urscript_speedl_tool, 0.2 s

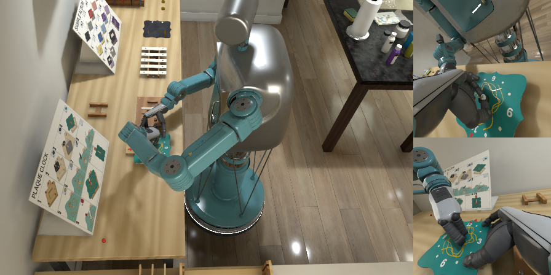R -125 1297 997, 4 55 -83, -100 0 -5, 51, tips 17 -1 124, 16 94 126, 5 35 76. L -120 1306 936, 0 100 -1, -51 0 -86, 6, tips 18 -32 106, 18 -62 108, 7 -43 64. Base. Camera 1333, 7 79 61, 100 -8 0

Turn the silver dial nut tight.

speedl(in_tool([0.000, 0.000, 0.000, 0.00, 0.00, 0.00]), a=5) # right
rq_move(121) # right
set_thumb([0.000, 0.000, 0.000]) # right
set_index([0.000, 0.000, 0.000]) # right
set_middle([0.000, 0.000, 0.000]) # right
speedl(in_tool([0.001, -0.003, 0.000, -0.01, -0.02, 1.95]), a=5) # left
rq_move(255) # left
set_thumb([0.000, 0.000, 0.000]) # left
set_index([0.000, 0.000, 0.000]) # left
set_middle([0.000, 0.000, 0.000]) # left
set_base([0.000, 0.000, 0.00])
